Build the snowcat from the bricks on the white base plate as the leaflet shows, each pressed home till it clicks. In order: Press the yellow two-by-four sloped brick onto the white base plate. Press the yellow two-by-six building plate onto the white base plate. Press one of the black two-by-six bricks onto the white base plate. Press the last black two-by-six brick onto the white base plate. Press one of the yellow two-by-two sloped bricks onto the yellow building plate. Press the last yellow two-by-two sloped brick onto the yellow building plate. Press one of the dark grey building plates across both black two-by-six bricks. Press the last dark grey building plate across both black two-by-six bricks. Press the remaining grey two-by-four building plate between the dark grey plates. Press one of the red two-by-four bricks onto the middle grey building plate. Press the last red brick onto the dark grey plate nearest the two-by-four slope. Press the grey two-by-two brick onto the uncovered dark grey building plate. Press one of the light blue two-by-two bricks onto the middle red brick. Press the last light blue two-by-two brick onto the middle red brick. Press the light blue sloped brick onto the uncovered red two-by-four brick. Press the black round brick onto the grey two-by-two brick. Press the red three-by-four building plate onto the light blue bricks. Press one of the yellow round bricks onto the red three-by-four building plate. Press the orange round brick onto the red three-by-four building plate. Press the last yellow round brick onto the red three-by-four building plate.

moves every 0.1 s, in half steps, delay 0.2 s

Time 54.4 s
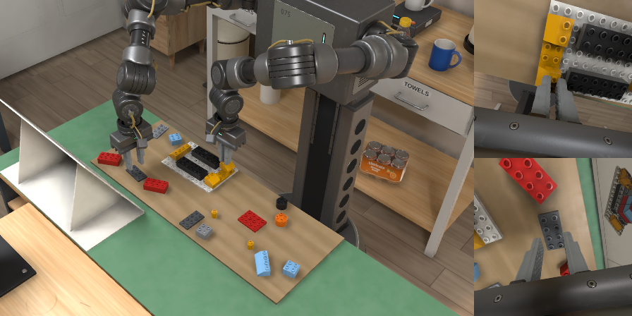C542 R435781558500600500427500432029e443684613 L499779562500600500423500564009e535675526

L500506498
L500506500
L500506500
L500506500
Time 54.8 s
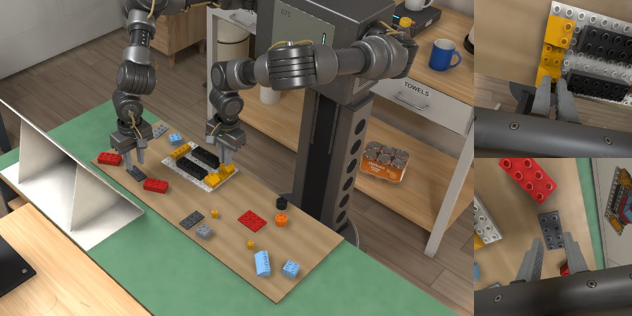C542 R435781558500600500427500432029e443684613 L499780562500600500423500564009e535676526

L500508500
L500510500
L500510500
hold
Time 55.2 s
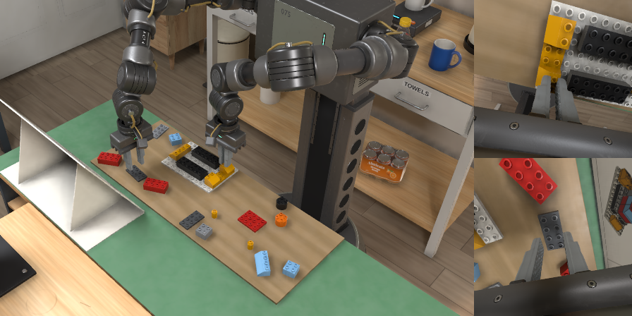C542 R435781558500600500427500432029e443684613 L499781562500600500423500564009e535677526

hold
R500500500
hold
L502512500
L502518500
L502518500502500502500
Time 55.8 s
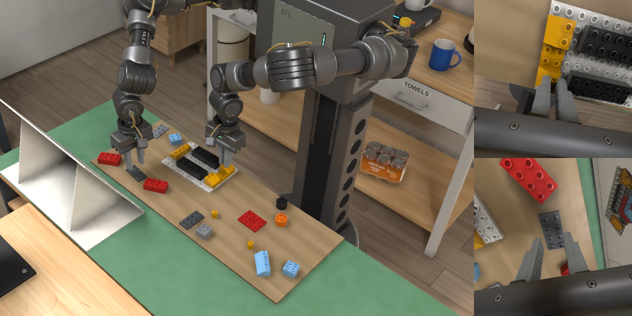C542 R435781558500600500427500432029e443684613 L499782562500600500423500564009e535677526

hold
L500518500
L500518500502500502500
hold
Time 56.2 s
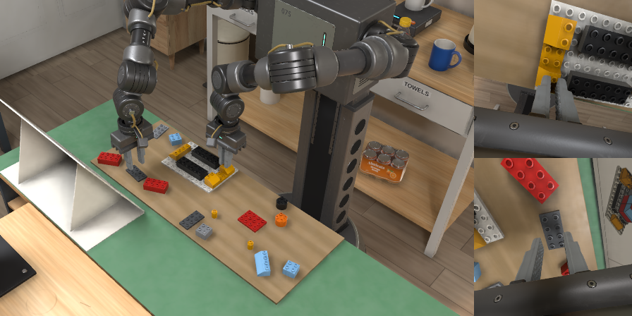C542 R435781558500600500427500432029e443684613 L499782562499600500423499564009e535677525

hold
L500514500500500500500
L500504500497500496500
L500500500
